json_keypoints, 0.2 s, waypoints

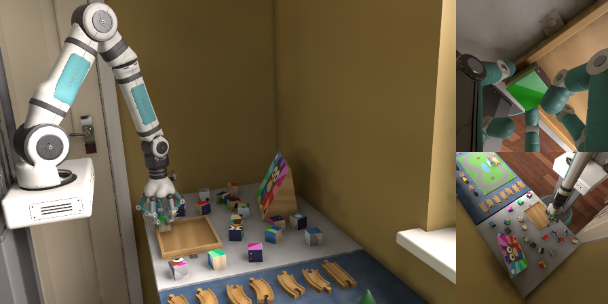R 361 144 47, -1 -2 -100, -2 -100 2, 44, tips 0 -44 147, 26 -8 108, 13 19 146, -13 18 147, -25 -8 108. Base. Camera 258 -1185 631, 24 93 -27, 96 -26 -6
{"arm": {"points": [362.8, 146.5, 167.0, 361.7, 176.3, 46.5, 360.6, 112.5, 47.6], "thumb": [0.0, -44.2, 147.0], "index": [25.9, -8.2, 108.3], "middle": [13.4, 18.7, 146.4], "ring": [-13.2, 18.3, 146.6], "little": [-25.4, -8.2, 108.3]}, "base": [0.0, 0.0, 0.000]}

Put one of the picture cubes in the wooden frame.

{"arm": {"points": [362.5, 146.3, 171.6, 361.5, 176.4, 51.1, 360.3, 112.0, 52.2], "thumb": [0.0, -44.8, 146.9], "index": [26.0, -8.2, 108.3], "middle": [13.5, 18.5, 146.3], "ring": [-17.7, 16.7, 145.8], "little": [-25.5, -8.2, 108.2]}, "base": [-0.1, -0.2, 0.000]}
